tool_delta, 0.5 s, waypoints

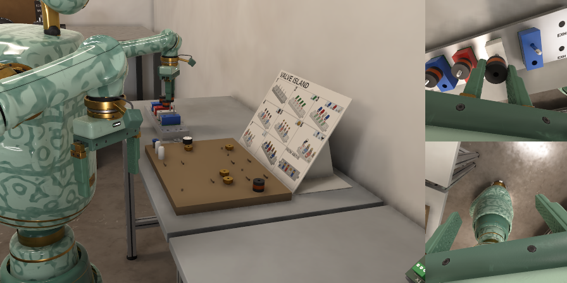R -177 338 728, 0 100 0, -55 0 -83, 110. L -154 418 1665, 0 100 0, -21 0 -98, 30. Base. Camera 520, 1 34 94, 100 -3 0

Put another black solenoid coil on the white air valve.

R500500500500500499500 L500501520500500500470 B500500500
